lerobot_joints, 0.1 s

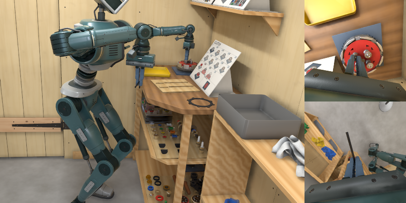R joints 129 73 -113 112 -75 100 -60, 381 -356 1027, 0 0 -100, -99 -13 0, 4. L joints 72 81 -60 67 -97 100 -19, 396 628 946, -1 -1 -100, 6 100 -1, 8. Torso joints 345. Base. Camera 758 -1472 1388, -25 90 -35, 95 30 7
{"right_j1.pos": 129.3, "right_j2.pos": 73.5, "right_j3.pos": -113.4, "right_j4.pos": 112.3, "right_j5.pos": -74.7, "right_j6.pos": 99.6, "right_j7.pos": -59.8, "right_grip.pos": 4, "left_j1.pos": 71.7, "left_j2.pos": 80.6, "left_j3.pos": -60.4, "left_j4.pos": 66.8, "left_j5.pos": -97.1, "left_j6.pos": 99.9, "left_j7.pos": -18.5, "left_grip.pos": 7, "t1.pos": 344.6, "forward.pos": 0.0, "left.pos": 0.0, "turn_left.pos": 0.0}

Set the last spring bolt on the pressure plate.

{"right_j1.pos": 129.3, "right_j2.pos": 73.4, "right_j3.pos": -113.4, "right_j4.pos": 112.2, "right_j5.pos": -74.7, "right_j6.pos": 99.6, "right_j7.pos": -59.8, "right_grip.pos": 0, "left_j1.pos": 71.4, "left_j2.pos": 80.6, "left_j3.pos": -60.0, "left_j4.pos": 66.7, "left_j5.pos": -97.2, "left_j6.pos": 99.5, "left_j7.pos": -47.1, "left_grip.pos": 0, "t1.pos": 344.6, "forward.pos": -0.1, "left.pos": 0.0, "turn_left.pos": 0.0}
